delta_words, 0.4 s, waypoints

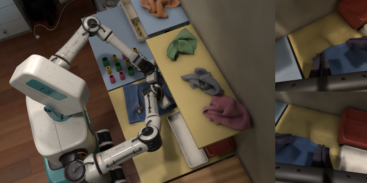R 67 1492 722, 45 86 22, 44 0 -90, 3. L 33 1496 840, 50 86 -2, -3 0 -100, 4. Base. Camera 1515, -8 88 47, 100 9 0

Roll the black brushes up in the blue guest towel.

R left 14 up 20 near 3 tipaway 0 close 3 L left 14 up 20 near 3 tipaway 0 close 1 B500500500
